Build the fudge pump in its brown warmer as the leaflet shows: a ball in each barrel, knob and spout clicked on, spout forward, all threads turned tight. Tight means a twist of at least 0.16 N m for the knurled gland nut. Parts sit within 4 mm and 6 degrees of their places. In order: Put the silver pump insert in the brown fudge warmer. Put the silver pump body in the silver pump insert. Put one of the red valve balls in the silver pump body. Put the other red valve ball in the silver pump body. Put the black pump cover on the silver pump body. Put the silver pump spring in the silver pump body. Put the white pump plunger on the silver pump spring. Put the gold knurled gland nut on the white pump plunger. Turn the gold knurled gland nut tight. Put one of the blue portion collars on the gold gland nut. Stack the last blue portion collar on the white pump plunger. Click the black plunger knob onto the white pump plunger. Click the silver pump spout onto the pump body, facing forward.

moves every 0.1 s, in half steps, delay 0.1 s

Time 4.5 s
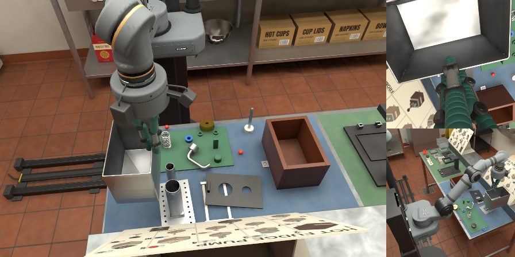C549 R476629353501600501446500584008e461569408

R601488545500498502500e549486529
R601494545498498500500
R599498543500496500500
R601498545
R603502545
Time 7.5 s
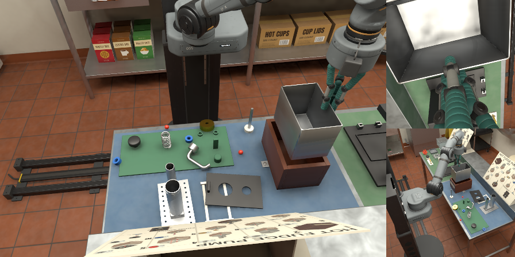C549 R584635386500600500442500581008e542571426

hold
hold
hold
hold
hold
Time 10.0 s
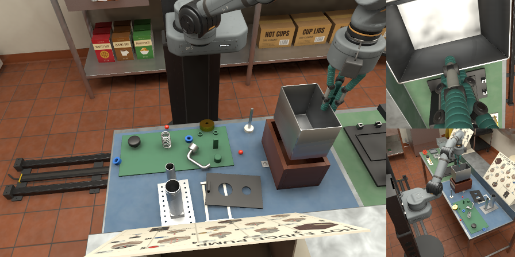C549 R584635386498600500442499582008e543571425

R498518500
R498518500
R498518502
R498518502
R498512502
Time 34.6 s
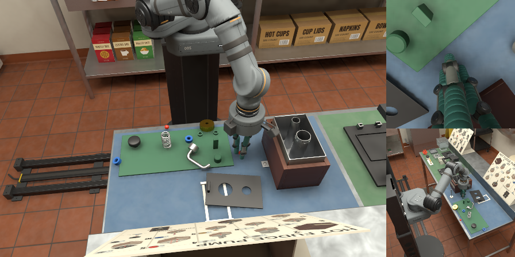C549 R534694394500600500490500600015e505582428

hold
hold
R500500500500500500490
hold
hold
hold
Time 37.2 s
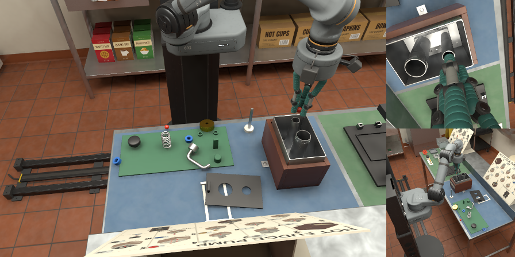C549 R570646395500600500449500586014e525567432

R498514500
R496526498
R498532496
R500530498
R500522500
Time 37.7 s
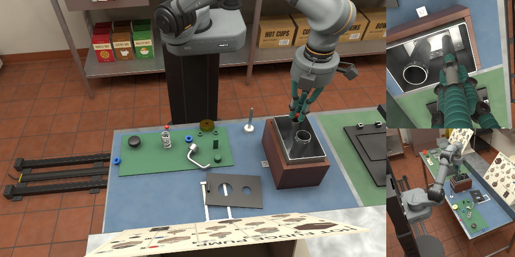C549 R570652394500600501449499586014e525568431

R500514500
R500506500
hold
hold
R500502500500500500512
hold
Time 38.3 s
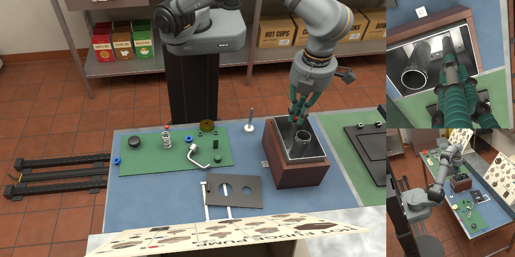C549 R570655394500600500449500586014e525570431

hold
hold
hold
hold
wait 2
R486480504500498500500
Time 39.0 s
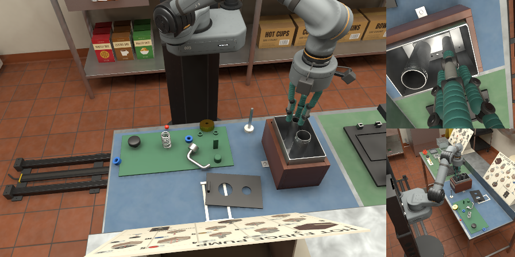C549 R570655394500600500450500586025e525569431

R466462511500494500500
R437468520500488500500
R413492528500484500500
R405514529500484500500
R405526529502484500500
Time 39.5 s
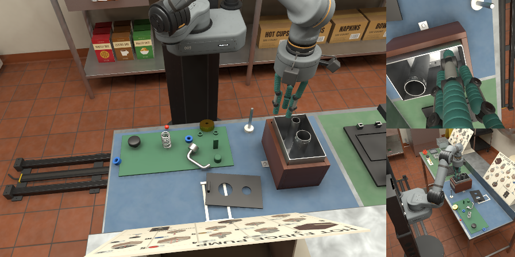C549 R557649398500600500443501582026e513562436

R409530530502484500500
R409532530502482502500
R409534530502482502500e441492528
R409534528500484500500e445494529
R407534530500484500500e447492527
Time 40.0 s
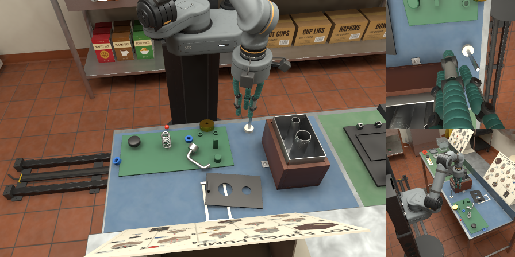C549 R532658406500600500430500571026e496558445

R409532530502484500500e449494525
R407534530502484502500
R409534530500484502500
R409534528500484500500
R409532528500484500500
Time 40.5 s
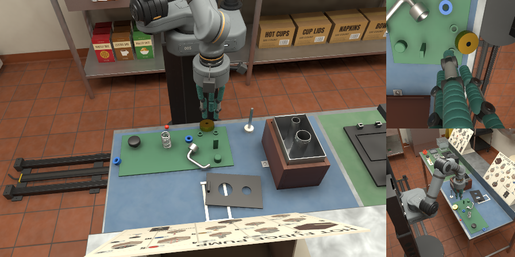C549 R506667413500600500420500560026e482556452

R405532529500484500500
R407534530500484500500
R411534528500484502500
R413532528500484502500
R431524522500488502500
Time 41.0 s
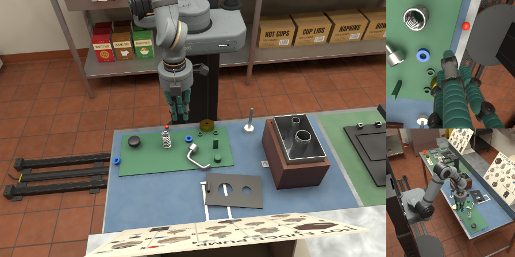C549 R481677421500600500411501546026e469556455

R454516515500492500500
R476508507
hold
R500500500502500502500
hold
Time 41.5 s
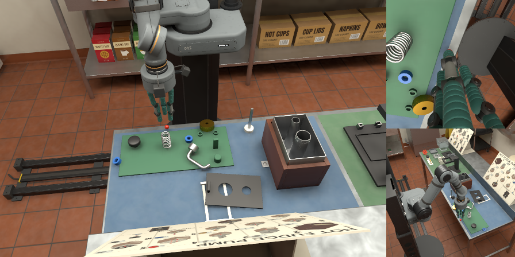C549 R470681424501600499408501540026e463557456

hold
R500520500
R500538498
R498546498
R498542498
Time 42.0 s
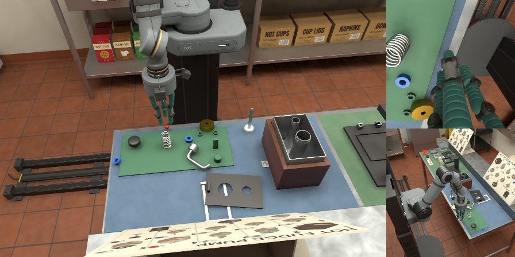C549 R470685424500600500408500540026e464560452

R500532502e504526488
R500522502498500500500
R500514500
R500510498
hold
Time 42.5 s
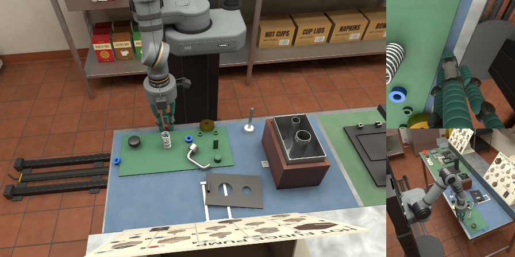C549 R470693424500600500408500540026e465566448

R502504500500500500483
hold
hold
hold
R500502500
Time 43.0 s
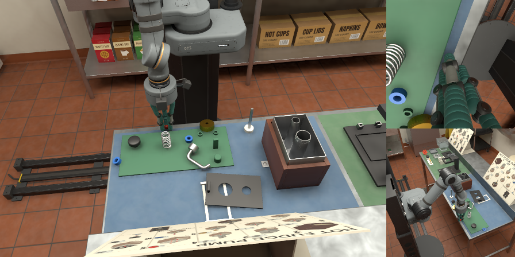C549 R470693424500600500408500540016e465566448

hold
hold
hold
hold
hold
R512472494
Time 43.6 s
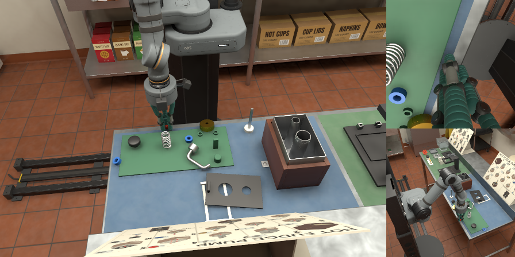C549 R470693424500600500408500540014e465566448

R528444487
R557438473
R579448462
R591454456
R595456455
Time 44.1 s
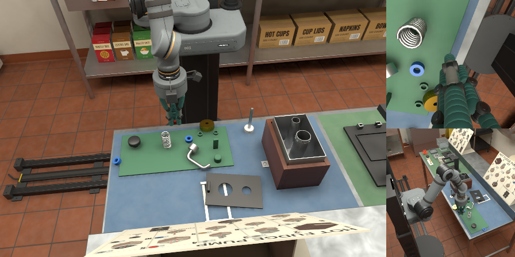C549 R481682419500600500408500540014e471559451

R595458457
R595458455
R595460455
R595458455
R595458457
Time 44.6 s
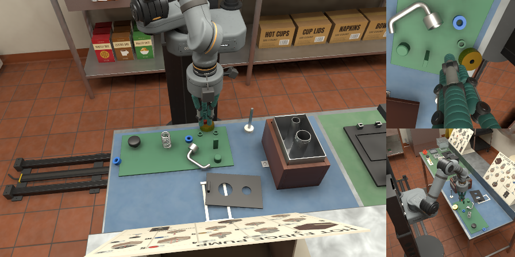C549 R507670407500600500408500540014e484558446

R593460456
R595458457e553514473
R593458454e555520469
R591460456
R593460454
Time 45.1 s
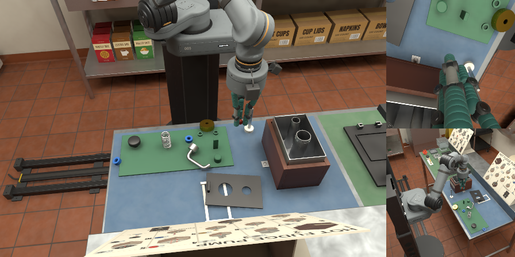C549 R533658396499600500408499540014e498561438

R593462454
R593462454
R595466455
R593474454
R575484462
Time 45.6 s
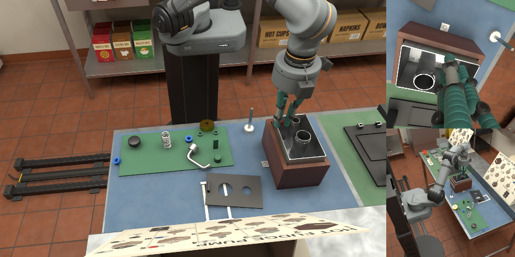C549 R559647384500600501409499540014e519567427

R555492473
R526496485
hold
R498500498
hold
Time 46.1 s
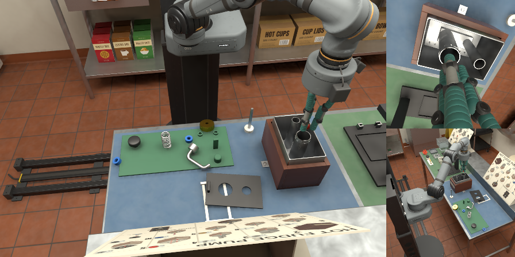C549 R571645379499600500408500540014e531572422

R500502500
R502514500
R502524500
R500530500
R500528500
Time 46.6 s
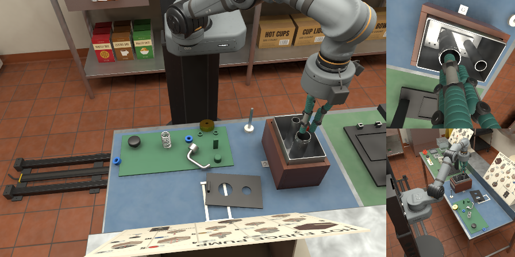C549 R571647379500600500409500540014e531573422

R502522500
R500514500
hold
R500502500
hold
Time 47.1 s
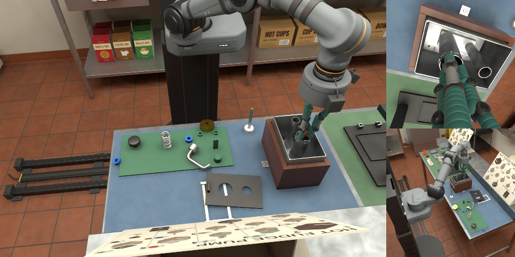C549 R571652379500600500408500540014e531575421

hold
R500500500500500500511
hold
hold
hold
hold
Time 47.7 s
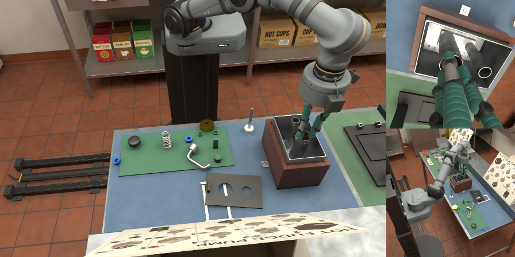C549 R571653379500600500408500540025e531575421

hold
hold
hold
hold
hold
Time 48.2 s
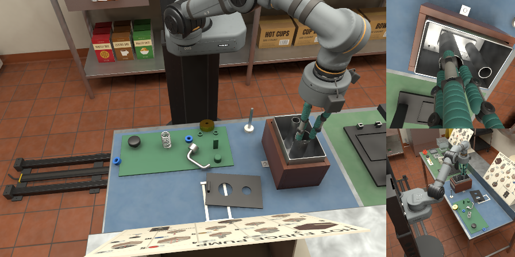C549 R571653379500600500408500540025e531575421

hold
hold
R496500498500502500540
R476496491500510500540
R452496483500518500540
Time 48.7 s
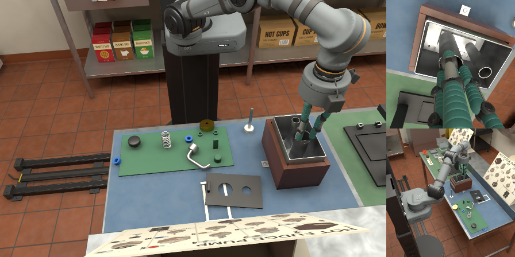C549 R571653379500600500409500541025e530575421

R429502474500526500540
R417512472500530500540e442502488
R415524470500532498540
R415536472500532498540
R417546472500532500540
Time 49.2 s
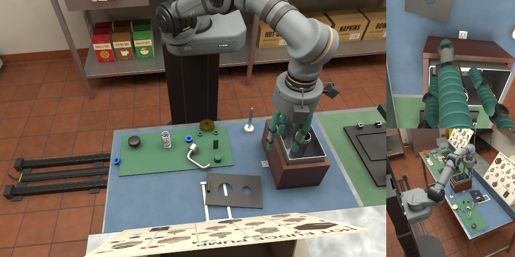C549 R553655372500600500421500562063e517574419

R425554472500530500540
R427560472500528500540
R429562476500528500538
R431560476500526500500
R435558476500524500500
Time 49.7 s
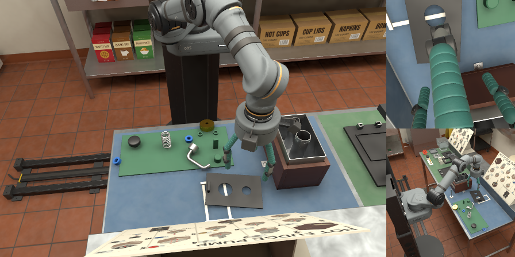C549 R532670364500600500442500581108e505580414

R448548481498520500500
R464532487498514500500
R482514496
R496504498
hold
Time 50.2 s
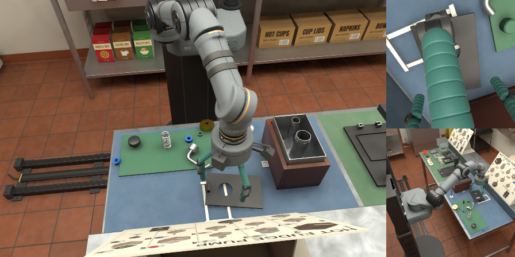C549 R520681359500600500455500589128e498585410

hold
R498518498508502498500
R496540498516502496500
R496552494518502494500
R498550496516502494500
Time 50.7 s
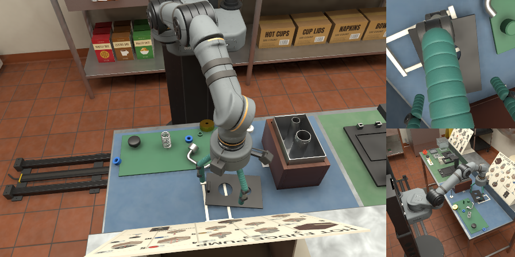C549 R519685359501600506456495590128e499590406

R498540500510500496500
R498532502
R498520500
R500512500
R504506506
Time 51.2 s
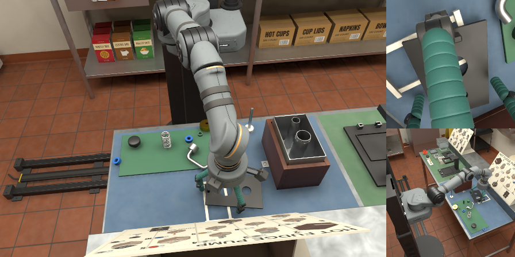C549 R519695359504599514456489589128e499599400

R508504512498500502500
R508506510494500506500e506492518
R506508508490498510500e509492522
R504506506490498510500e509490522
R502506504492498506500
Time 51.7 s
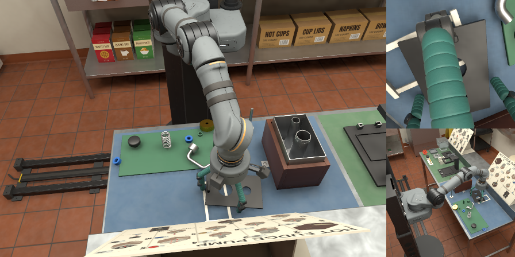C549 R520696360500600508457493590128e500597404

R500504500496498504500
R500502500
hold
R500500502502500500486
hold
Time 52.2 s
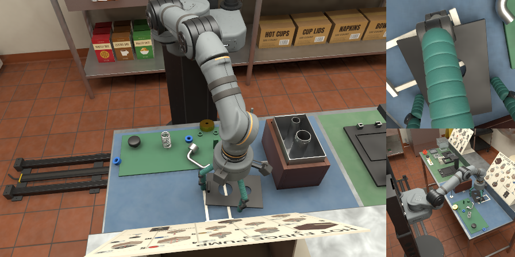C549 R520697360497600503457496590128e501596406

hold
R500504502
hold
hold
hold
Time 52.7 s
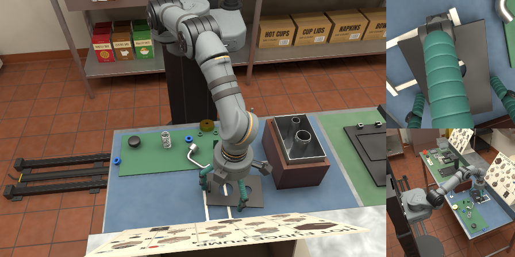C549 R520696360497600503457496590124e501596406

hold
R502474502502496500500
R506442504502494500500
R512414504500488500500
R518402508500482500500
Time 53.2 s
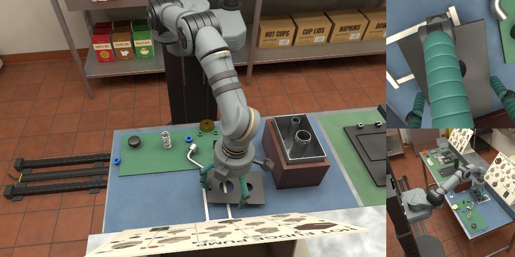C549 R521691360497600503455496589123e501592407

R524396509502478500500
R528398509502476498500
R532404509500472498500
R534412511500468500500
R536432513502466500500
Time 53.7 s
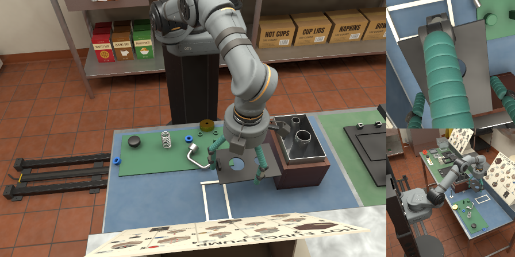C549 R527664363498600503437497577123e503577413

R538452513502466500500
R538468513500466500500
R538476513500464498500
R538484513500464498500
R536490513500466498500
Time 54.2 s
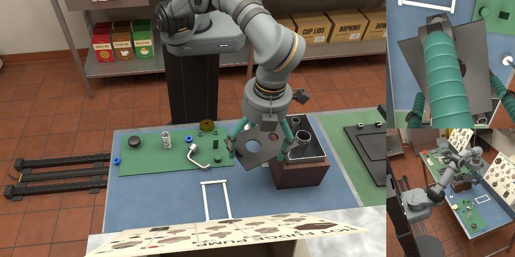C549 R537651367498600502415497552123e509571416

R538494513500466498500
R538496513500466498500e520506503
R538498513500466498500
R536500513500466498500
R538500515500464498500
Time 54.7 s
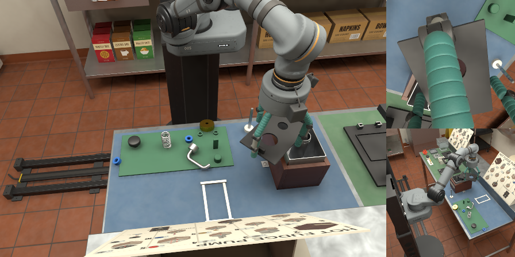C549 R547650370498600501402498522123e515572418

R538500515500466500500
R538500513500466500500
R536502511500466498500
R536504513500466498500
R536504515500466498500
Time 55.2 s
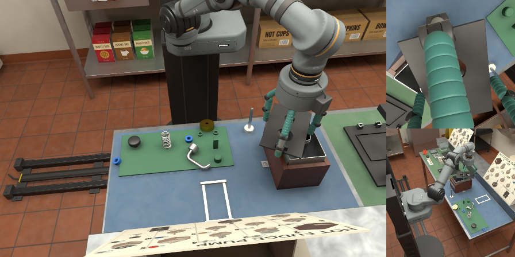C549 R557650374499600501401499488123e521572420

R538506515498464498500
R538508513498466500500
R536508513500466500500
R536510513500468498500
R528508511500474498500
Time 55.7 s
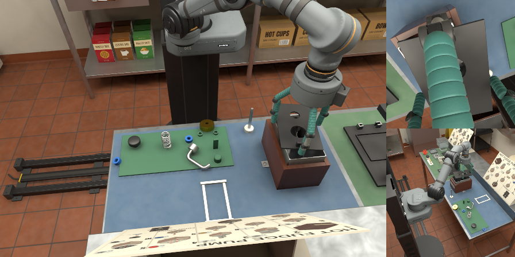C549 R567652378499600500410500456123e528573421

R520504509500482500500
R510502502500492500500
hold
hold
R498498500
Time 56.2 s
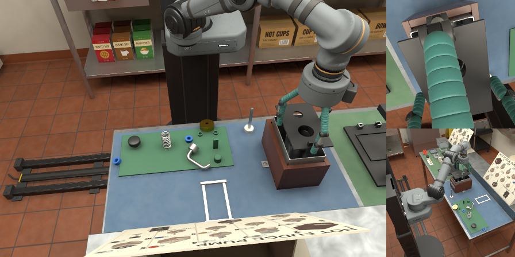C549 R571654380500600500417500444123e530574422

R500498500500498500500
hold
R500502500500500500500
R498508502500502498500
R498510502
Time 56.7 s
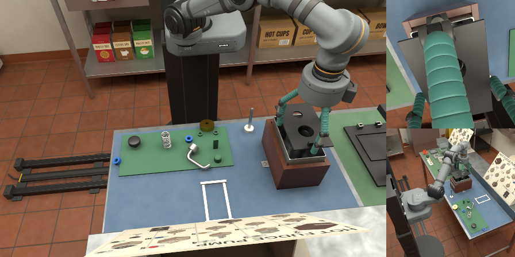C549 R571653380500600500418500443123e530574422

R498510500500502498500
R502514500
R502520502
R500518500
R498508500
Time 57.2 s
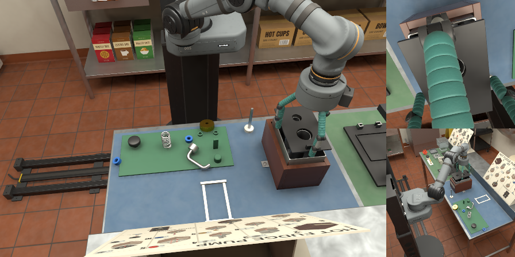C549 R571658380501600500417501444123e530575422

hold
hold
hold
R500514500
R500528502e500518496
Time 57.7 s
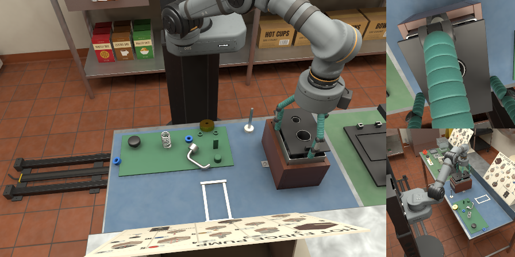C549 R571659380501600500417501444123e529575422

R500528502
R500520502
R500510502
hold
hold
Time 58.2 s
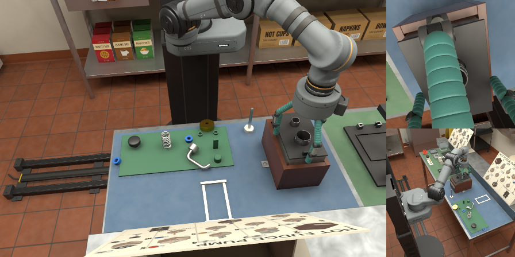C549 R571664380502600501417502444123e529578421

R500502500500500500510
R500504500
hold
hold
hold
